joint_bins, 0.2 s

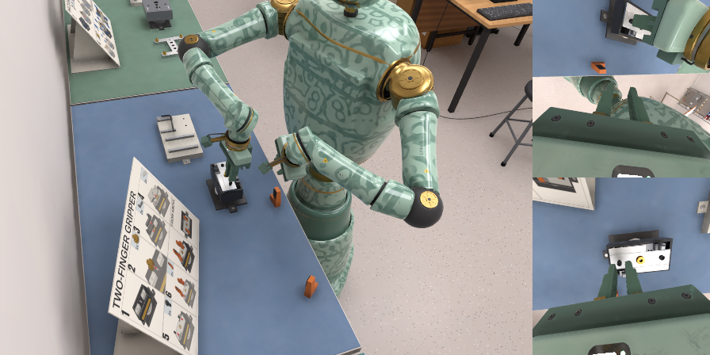R joints 85 14 -98 101 -140 104 68, 411 -22 119, 9 -8 -99, -21 -98 5, 15. L joints 64 49 -66 126 122 -89 -104, 328 93 201, -19 -53 -82, -28 -78 57, 25. Torso joints 396. Base. Camera 948 716 1040, -47 -52 -71, -78 62 7

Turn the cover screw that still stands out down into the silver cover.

125 125 126 124 125 126 129 35 128 129 128 128 128 128 127 59 128 128 128 128
